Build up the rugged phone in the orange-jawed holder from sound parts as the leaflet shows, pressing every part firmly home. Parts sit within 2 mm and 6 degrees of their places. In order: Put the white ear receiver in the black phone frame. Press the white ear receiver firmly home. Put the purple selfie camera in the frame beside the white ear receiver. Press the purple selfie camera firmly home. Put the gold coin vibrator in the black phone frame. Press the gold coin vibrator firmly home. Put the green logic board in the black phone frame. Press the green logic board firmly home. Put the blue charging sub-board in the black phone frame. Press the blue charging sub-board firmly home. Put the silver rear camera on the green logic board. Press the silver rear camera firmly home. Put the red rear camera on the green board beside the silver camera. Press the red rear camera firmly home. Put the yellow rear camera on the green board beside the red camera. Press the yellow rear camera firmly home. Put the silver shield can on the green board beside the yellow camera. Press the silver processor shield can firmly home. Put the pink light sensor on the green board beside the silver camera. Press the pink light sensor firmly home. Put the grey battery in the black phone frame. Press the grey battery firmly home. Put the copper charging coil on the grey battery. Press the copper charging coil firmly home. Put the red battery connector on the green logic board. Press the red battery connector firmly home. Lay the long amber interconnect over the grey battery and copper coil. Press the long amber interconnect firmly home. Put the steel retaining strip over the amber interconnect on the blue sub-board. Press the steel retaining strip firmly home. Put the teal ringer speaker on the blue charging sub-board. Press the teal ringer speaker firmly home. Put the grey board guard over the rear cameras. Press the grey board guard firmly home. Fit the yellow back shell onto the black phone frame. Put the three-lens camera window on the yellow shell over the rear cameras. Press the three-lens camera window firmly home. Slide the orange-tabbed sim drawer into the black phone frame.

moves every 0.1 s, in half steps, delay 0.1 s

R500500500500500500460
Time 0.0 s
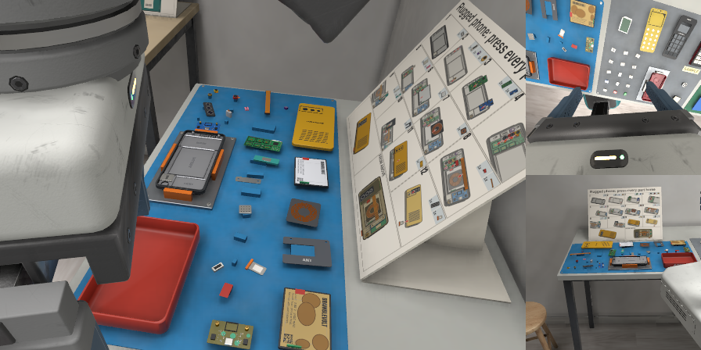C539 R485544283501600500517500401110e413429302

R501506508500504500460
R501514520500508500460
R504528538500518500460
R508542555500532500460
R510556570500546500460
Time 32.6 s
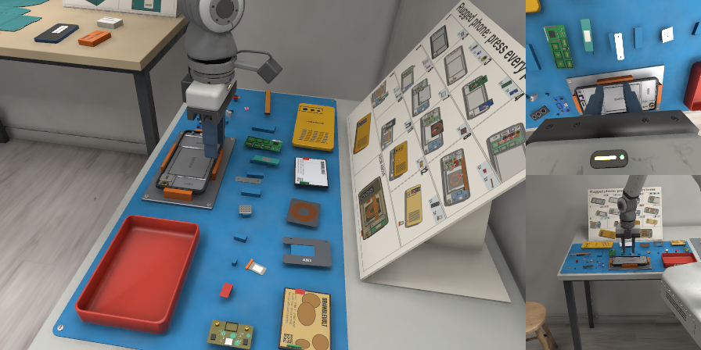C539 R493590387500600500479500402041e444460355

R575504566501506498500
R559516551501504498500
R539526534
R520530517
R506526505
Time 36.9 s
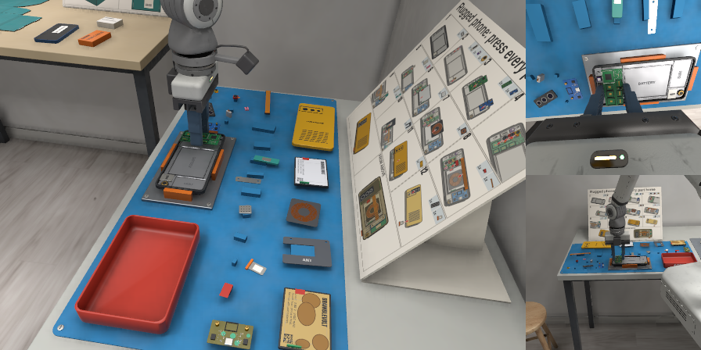C539 R478594394500600500486500401032e438458361

R501506498
R500506500
R500504500
R500502500
hold
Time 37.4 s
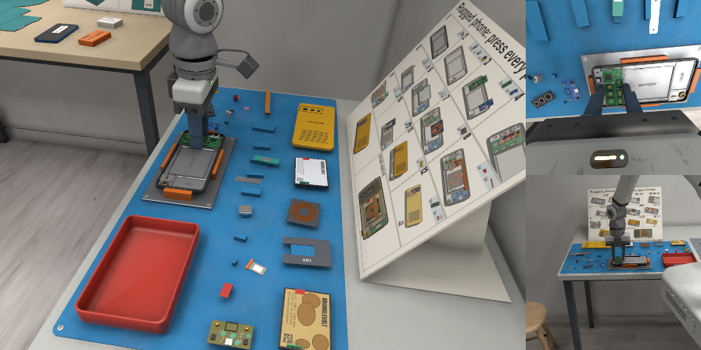C539 R478595394500600500486500401032e439459361

R500500500500500500510
R500500500500500500505
hold
hold
R500498500
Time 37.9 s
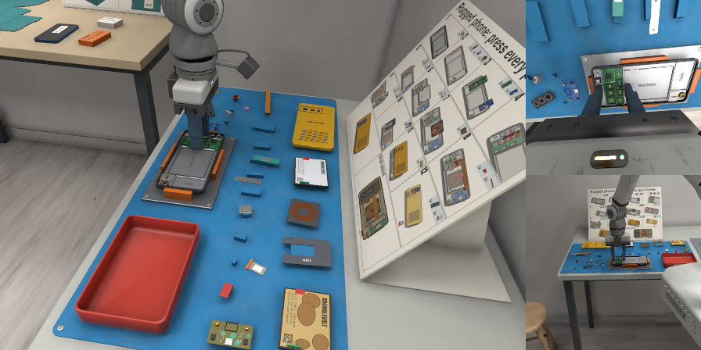C539 R478595394500600500486500401037e439459361

R500496500
R500494500
hold
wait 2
R500500500500500500475
hold
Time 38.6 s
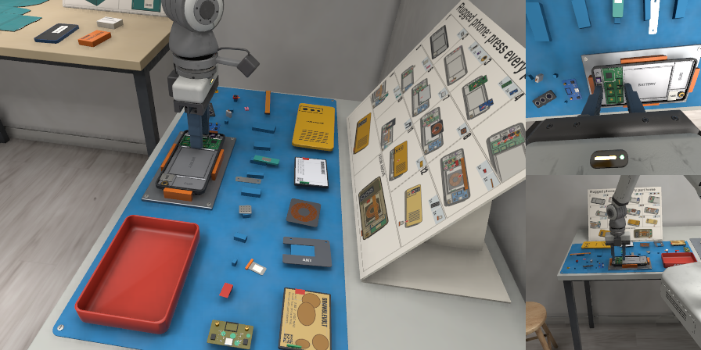C539 R478595394500600500486500401037e439458361

hold
hold
hold
hold
hold
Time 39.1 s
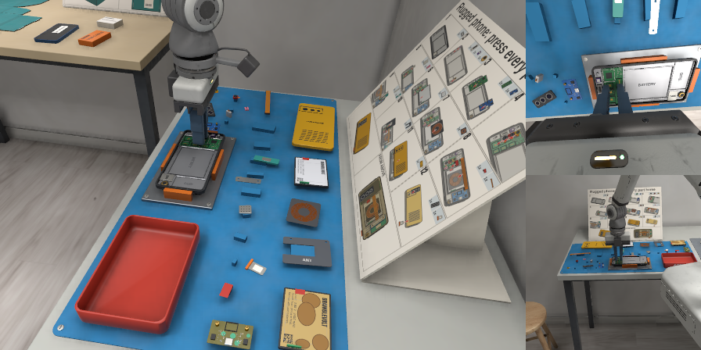C539 R478595394500600500486500401012e439458361

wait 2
R500502500
R500506500
R500510500
R500510500
R500514500
R500518500
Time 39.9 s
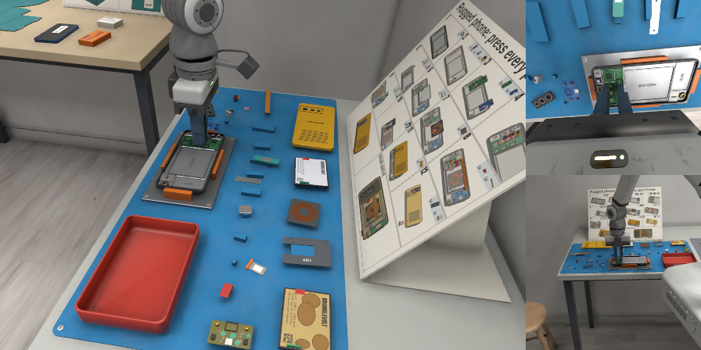C539 R478595394500600501486501401012e439459361

R500522500
hold
R500522500
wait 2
R500510500
R500498500
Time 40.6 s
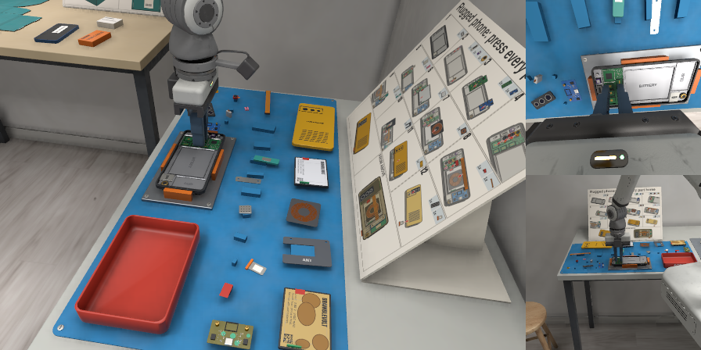C539 R478596394500600501486501401012e439459361

R500486503
R499476510498500499523
R501478535498498499500
R501488562500494500500
R501498581500492500500
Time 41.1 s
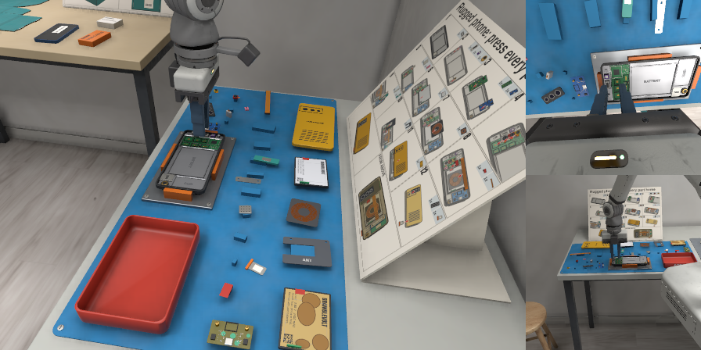C539 R478592402500600500488500401028e437459364

R501504581500492500500
R501518562500494500500
R502530537
R502532515
R499524504
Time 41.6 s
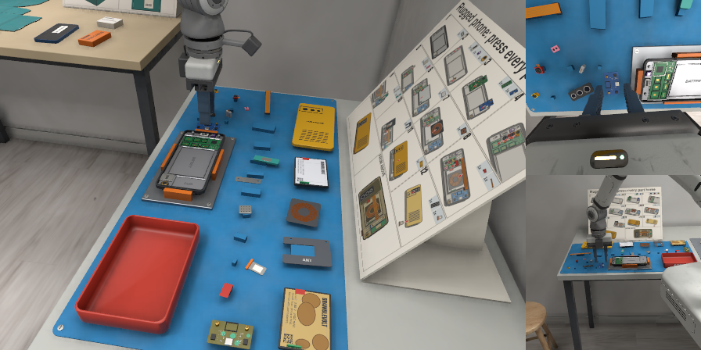C539 R479597415500600500492499400035e437467372

R499514502
hold
hold
hold
R498502499500498500500
R498506499
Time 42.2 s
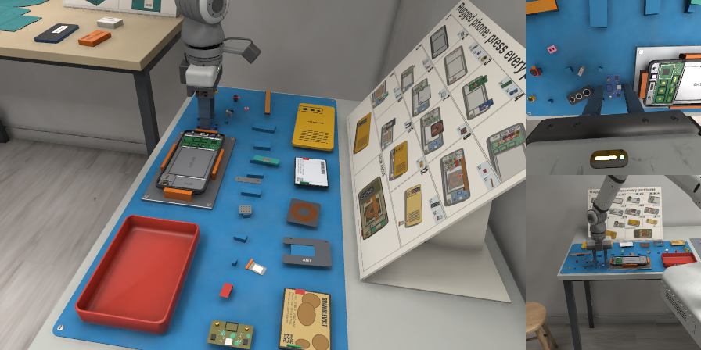C539 R479599416500600500493500400035e438468373

R498510499501498498500
R500510500
R500506500
R500504500
hold
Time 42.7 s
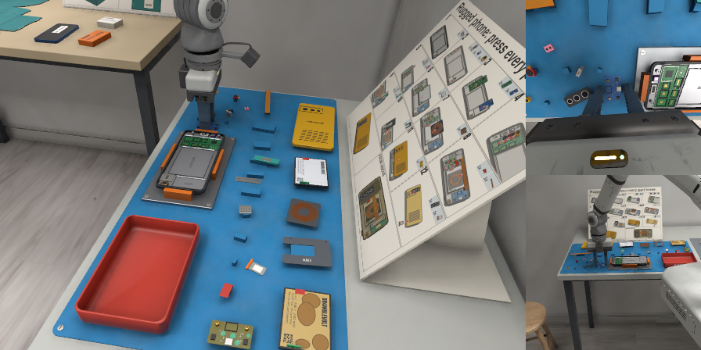C539 R479601415501600500494500400035e438469373

hold
R500502500499500502490
hold
hold
R500502497500500500500
R500500497
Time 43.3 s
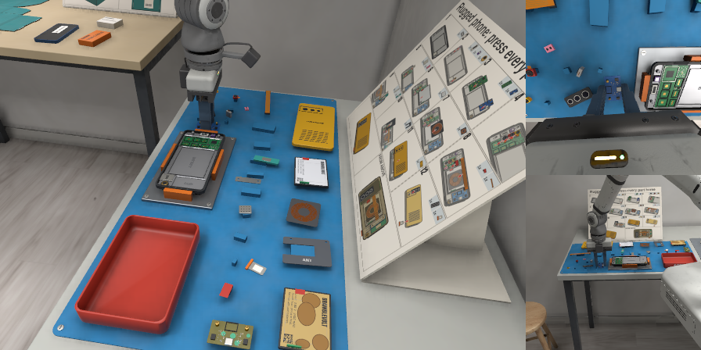C539 R479601416500600500494500400027e438469373

R498498499
R500494500
R500492500
R500492500
hold
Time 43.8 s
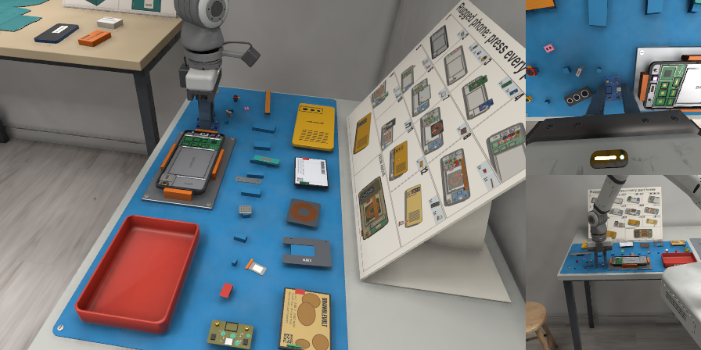C539 R479600415500600500494500400027e438469373

hold
hold
R500484500
R500466497
R500454476
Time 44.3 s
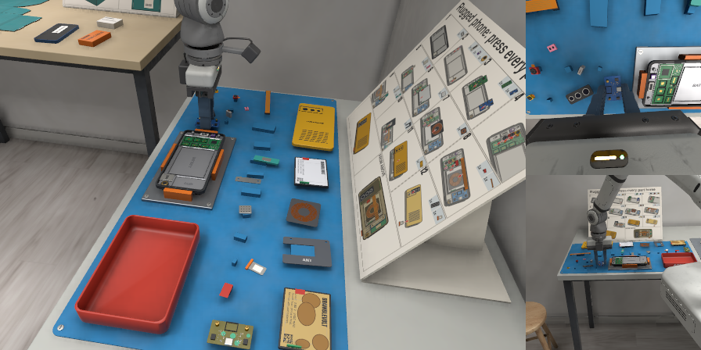C539 R479596415500600500494500400027e437466372

R498454448500502500500
R497470415500504500500
R497486391500506500500
R496498380499506502500
R496500380499506502500
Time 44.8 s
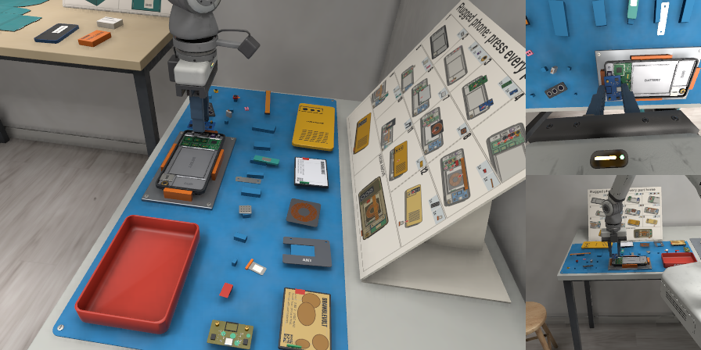C539 R478590392500600501490501400027e436454358

R495500387500506500500
R496500398
R496506414499504502500
R498510432
R499516462
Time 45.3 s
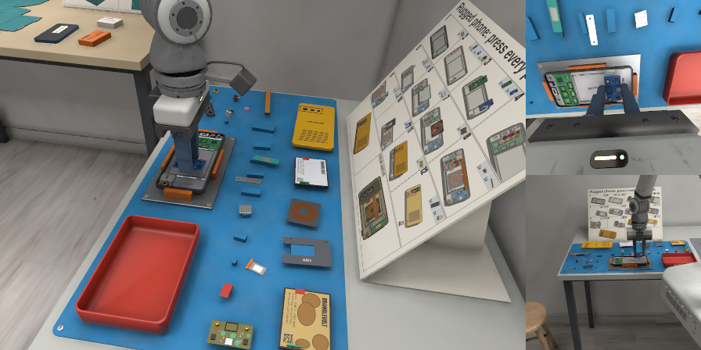C539 R477591366499600501486501401027e439450345

R499520486498500499500
R500516500
hold
hold
hold
R500500500
